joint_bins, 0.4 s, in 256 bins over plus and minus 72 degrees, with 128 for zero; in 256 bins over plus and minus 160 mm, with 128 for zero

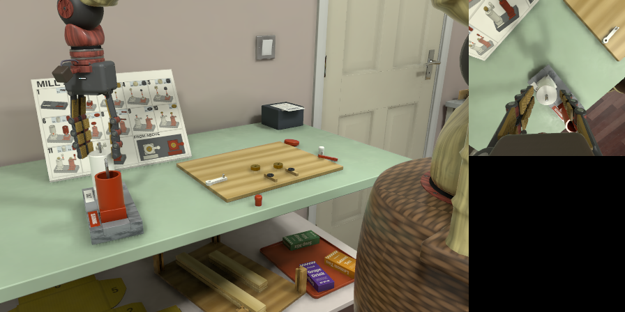R joints -32 35 23 65 0 57 81, 639 379 996, -1 0 -100, -76 -65 1, 59. Torso joints 269. Camera -176 615 1253, 77 -55 -33, -59 -81 -2

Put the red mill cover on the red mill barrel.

133 120 128 133 129 131 123 124 128
